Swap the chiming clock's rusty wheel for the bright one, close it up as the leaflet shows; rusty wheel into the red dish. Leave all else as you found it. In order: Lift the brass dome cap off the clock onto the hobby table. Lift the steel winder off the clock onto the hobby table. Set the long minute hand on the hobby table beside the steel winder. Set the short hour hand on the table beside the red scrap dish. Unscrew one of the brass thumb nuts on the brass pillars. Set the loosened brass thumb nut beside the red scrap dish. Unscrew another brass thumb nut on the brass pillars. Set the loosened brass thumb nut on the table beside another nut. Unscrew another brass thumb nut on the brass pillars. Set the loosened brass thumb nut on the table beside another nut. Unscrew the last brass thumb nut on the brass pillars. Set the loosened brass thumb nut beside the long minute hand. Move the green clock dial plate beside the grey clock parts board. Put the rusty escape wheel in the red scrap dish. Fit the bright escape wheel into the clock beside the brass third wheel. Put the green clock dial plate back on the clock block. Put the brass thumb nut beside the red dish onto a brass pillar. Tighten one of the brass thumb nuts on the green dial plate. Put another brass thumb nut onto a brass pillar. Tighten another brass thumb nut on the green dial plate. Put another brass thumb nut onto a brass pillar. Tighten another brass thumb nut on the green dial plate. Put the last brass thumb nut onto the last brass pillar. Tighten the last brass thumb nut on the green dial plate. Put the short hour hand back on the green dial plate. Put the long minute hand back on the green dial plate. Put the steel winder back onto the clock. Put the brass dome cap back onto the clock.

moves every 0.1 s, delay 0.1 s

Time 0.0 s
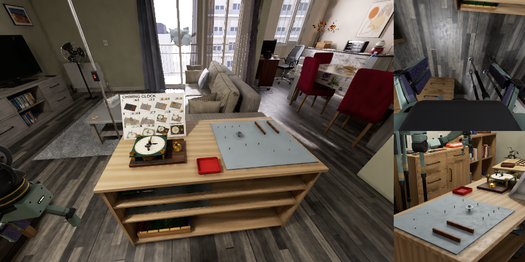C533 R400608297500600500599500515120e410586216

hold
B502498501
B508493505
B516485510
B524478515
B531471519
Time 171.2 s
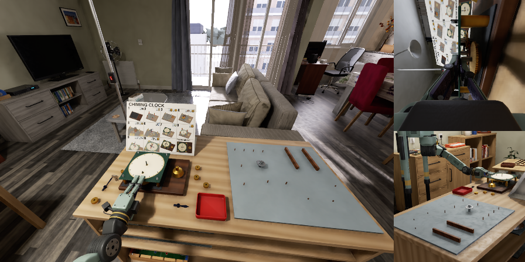C534 R436634354511500599500600500003e413598212

R501479500
R503473501
R507468503501502500500
R524473508501506500500e494483511
R541483513501510500500e491491522
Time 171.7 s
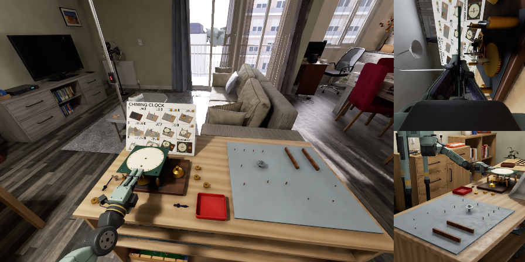C534 R437622355511501599499600499003e412590211

R552492518501512500500e488498530
R555496519501513500500e489504538
R556499518501513500500e490504542
R557500517501512499500e491502545
R557499516501512499500
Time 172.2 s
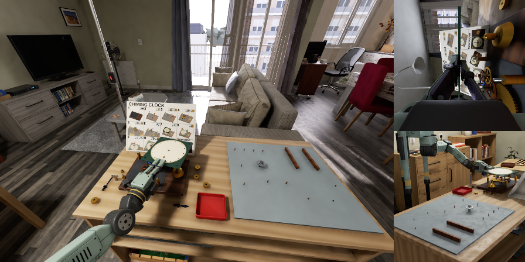C534 R462617363532501595499600499003e407587227

R557500516500511500500
R556500514500510500500e498494553
R556499512500509500500
R559499510501508500500
R558499509501507500500e509495557
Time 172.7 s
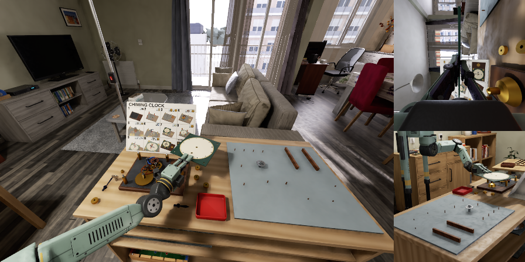C534 R491617371549501587500600499003e405585254

R558500507500506500500e514495559
R558499506500505500500e517495558
R558499504501504500500e521498557
R558500502501503500500e526501556
R558500501500502500500e530502555
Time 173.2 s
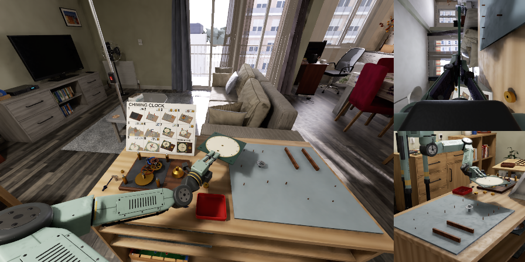C534 R522618374557501582499600500003e413582285

R558499500e535502553
R558499500499500500500e541503552
R558499500499499501500e546503551
R558499500498497501500e553505548
R558499500498496501500e557507544
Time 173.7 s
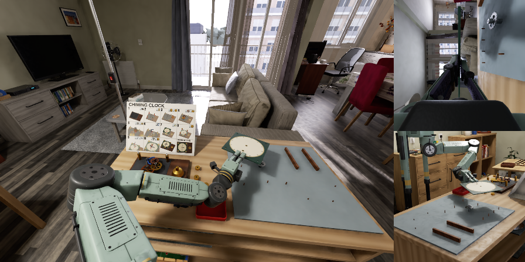C534 R549618375558502582498600498003e433583312

R557499500498496501500e560509538
R558499500498495501500e562512533
R557500500498494501500e566510528
R557499500498493501500
R558500500497492501500
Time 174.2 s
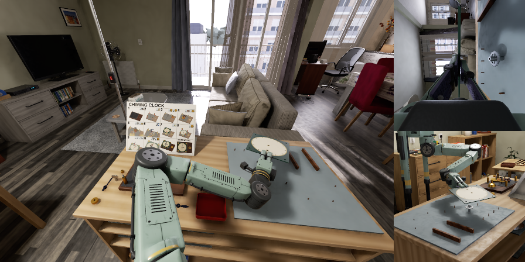C534 R582618375549508587495600493003e466587331

R556499501497491501500e572510510
R556499501498490501500e573507504
R558498501498490501500e578507497
R557499500498489501500e576508490
R555499501498489500500e575507483
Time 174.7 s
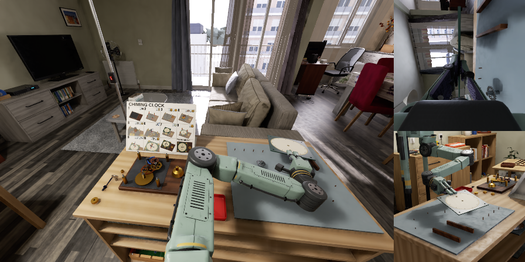C534 R612618375532515593494599486003e505592335

R557500501499489500500e576505476
R554502501499489500500e570503470
R543511500499492499500
R527519500500495499500
R512524502
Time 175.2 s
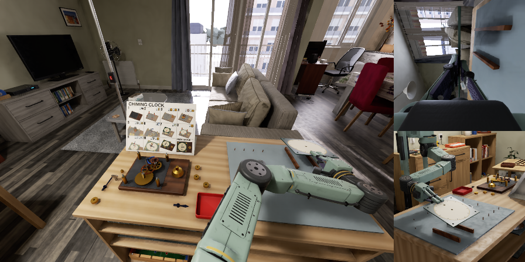C534 R638619374514520597496598481003e542594322

R504521502
R500511502501500499500
R499503501
hold
hold
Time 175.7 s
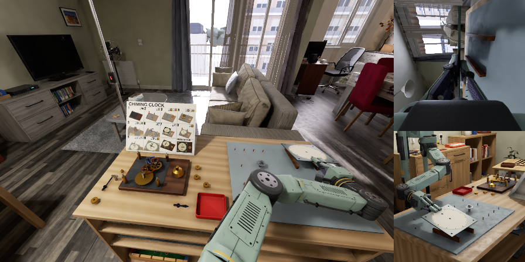C534 R643628374511520597497598480003e547599318

hold
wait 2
R500498501
hold
hold
R500500500501500500500
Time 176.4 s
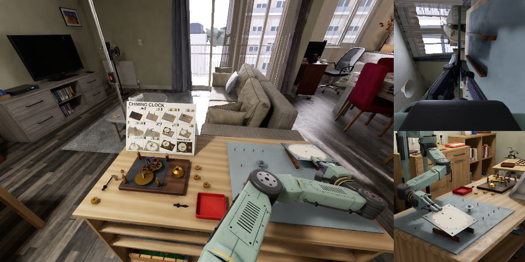C534 R643628375511520597498598480003e547599318

hold
R501503500
R501508500
R501513501501500500500
R501514501
